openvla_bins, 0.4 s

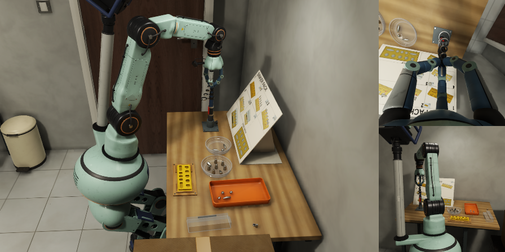R 110 -200 1603, -1 82 57, 26 -55 80, 5, tips 0 -11 145, 10 5 146, -8 5 145. Base. Camera 987, 0 -83 -56

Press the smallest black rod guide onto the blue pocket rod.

128 120 123 128 128 128 28 128 108 137 152 141 143 106 141 143 128 128 128
